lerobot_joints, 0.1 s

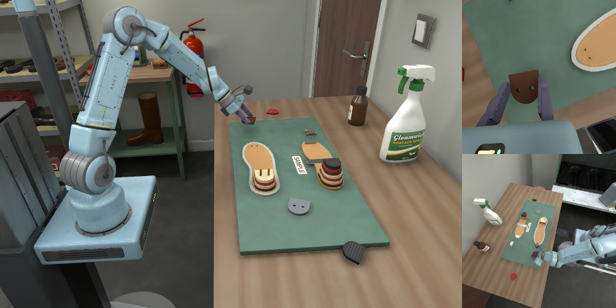R joints -61 30 -23 109 136 -35 111, 523 295 72, 64 -17 -75, -26 -97 0, 47. Torso joints 572. Base. Camera 456 -762 584, 0 85 -52, 100 -3 -4
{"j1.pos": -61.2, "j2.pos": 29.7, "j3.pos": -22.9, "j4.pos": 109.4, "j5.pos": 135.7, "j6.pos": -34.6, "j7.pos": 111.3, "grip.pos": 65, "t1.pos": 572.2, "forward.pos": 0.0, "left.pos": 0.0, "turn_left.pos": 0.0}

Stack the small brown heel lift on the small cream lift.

{"j1.pos": -57.6, "j2.pos": 24.5, "j3.pos": -24.0, "j4.pos": 115.8, "j5.pos": 123.8, "j6.pos": -23.3, "j7.pos": 105.2, "grip.pos": 53, "t1.pos": 572.2, "forward.pos": -0.1, "left.pos": 0.0, "turn_left.pos": 0.0}
